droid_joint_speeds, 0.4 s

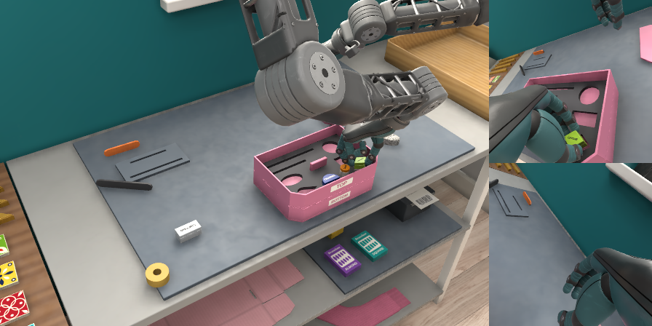R joints -24 35 -59 126 -28 -55 42, 160 -27 887, 0 0 -100, 85 53 0, 25, tips 15 26 124, 23 66 125, 6 67 125, -10 40 66. L joints -48 13 -69 97 -70 -88 127, -76 14 845, -5 -7 -100, -74 -67 9, 17, tips 15 -30 124, 24 -62 126, 6 -63 125, -10 -43 55. Torso joints 532. Base. Camera -688 683 1560, 66 -40 -64, -52 -86 0

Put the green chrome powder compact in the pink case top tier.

[0.00, 0.00, 0.00, 0.00, 0.00, 0.00, 0.00, 0.73, 0.000, 0.000, 0.000, 0.000, 0.000, 0.000, 0.000, 0.000, 0.000, 0.000, 0.000, 0.000, 0.01, 0.01, -0.02, -0.03, -0.04, 0.01, 0.00, 0.97, 0.000, 0.000, 0.000, 0.000, 0.000, 0.000, 0.000, 0.000, 0.000, 0.000, 0.000, 0.000, 0.000, 0.000, 0.000, 0.000]
